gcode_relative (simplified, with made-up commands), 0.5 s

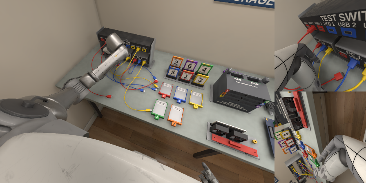R 230 -224 89, 62 71 31, 49 -4 -87, 9, tips 16 33 135, 16 68 135, 7 47 80, -11 44 71. L 691 456 70, 8 -3 -100, -38 -92 0, 60, tips 10 3 135, 16 -100 137, 7 -47 80, -11 -44 72. Base. Head 22 55. Camera 119 28 636, 53 22 -82, 38 -93 0

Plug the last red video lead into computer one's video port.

T2 G91 G1 X7.1 Y-1.2 Z0.6 A-0.1 B-0.9 C-1.8 S56.6
T2 M100 (thumb) 1.5 -6.8 -0.7
T2 M100 (index) 0.1 4.2 -0.7
T2 M100 (middle) 1.0 0.0 -0.5
T2 M100 (ring) 0.0 1.0 -0.5
